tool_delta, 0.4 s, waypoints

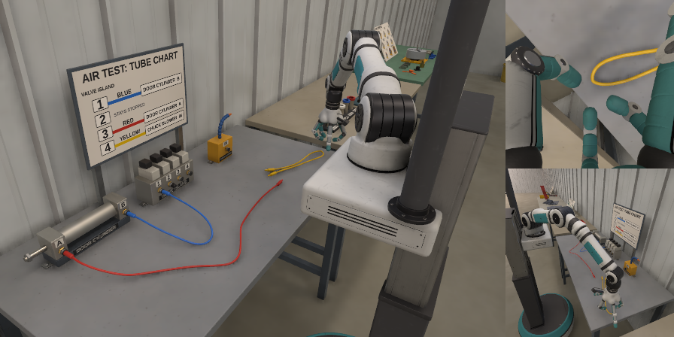R 350 698 1528, 0 100 -1, -89 0 46, 40, tips 0 -28 133, 109 -36 133, 16 23 133, -16 23 133, -112 -36 129. Base. Camera 771, 1 49 87, 100 -3 0

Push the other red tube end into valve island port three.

R623524495500500546501t500500500i504499496m500501500r500500500l500500500 B500500500
